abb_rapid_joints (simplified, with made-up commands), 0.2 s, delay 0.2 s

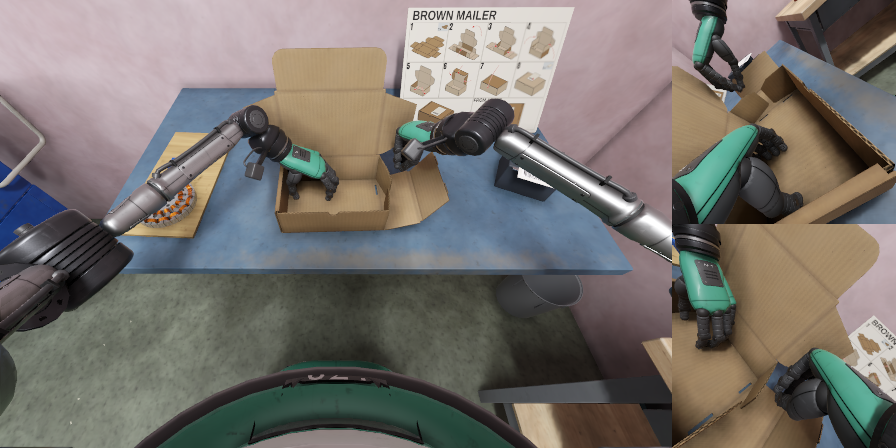R joints 47 49 -53 106 44 -55 26, 545 -147 916, 12 6 -99, 91 40 14, 0, tips 15 42 124, 21 51 126, 4 50 125, -13 51 122, -28 53 109. L joints 53 25 -53 70 82 -71 -61, 524 58 837, 1 -1 -100, -3 100 -1, 63, tips 15 -8 124, 21 -85 125, 4 -86 125, -13 -86 122, -28 -88 109. Torso joints 293. Base. Head 0 52. Camera 102 0 1336, 56 0 -83, 0 -100 0
T_ROB_R: MoveAbsJ [47.2,49.4,-52.5,106.0,43.9,-54.6,26.3], v10, fine, tool0;
T_ROB_R: g_MoveTo 0.0;
T_ROB_R: Set_thumb [14.5,41.7,123.5];
T_ROB_R: Set_index [21.1,51.3,125.6];
T_ROB_R: Set_middle [3.8,49.8,124.6];
T_ROB_R: Set_ring [-12.6,51.1,122.0];
T_ROB_R: Set_little [-28.0,53.2,109.3];
T_ROB_L: MoveAbsJ [52.7,24.8,-52.9,70.3,81.8,-70.5,-61.1], v10, fine, tool0;
T_ROB_L: g_MoveTo 62.8;
T_ROB_L: Set_thumb [14.7,-7.6,124.1];
T_ROB_L: Set_index [21.3,-84.9,125.3];
T_ROB_L: Set_middle [3.8,-85.8,124.9];
T_ROB_L: Set_ring [-12.6,-86.0,121.8];
T_ROB_L: Set_little [-27.6,-88.0,109.1];
Set_torso [292.7];
Set_base [0.0,0.0,0.0];
Set_head [0.0,51.9];

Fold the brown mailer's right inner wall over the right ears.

T_ROB_R: MoveAbsJ [44.1,46.2,-53.9,105.8,36.9,-53.0,30.1], v150, fine, tool0;
T_ROB_R: Set_thumb [15.4,44.4,122.7];
T_ROB_R: Set_index [20.7,48.3,124.6];
T_ROB_R: Set_middle [3.8,49.5,124.4];
T_ROB_R: Set_little [-27.1,53.9,109.3];
T_ROB_L: MoveAbsJ [52.1,23.9,-53.5,68.0,81.3,-69.7,-62.3], v60, fine, tool0;
T_ROB_L: g_MoveTo 63.2;
T_ROB_L: Set_thumb [15.7,-10.6,125.1];
T_ROB_L: Set_index [20.2,-88.2,125.4];
T_ROB_L: Set_middle [3.8,-88.8,126.9];
T_ROB_L: Set_ring [-12.5,-86.2,121.8];
T_ROB_L: Set_little [-27.8,-87.6,109.2];
Set_torso [291.8];
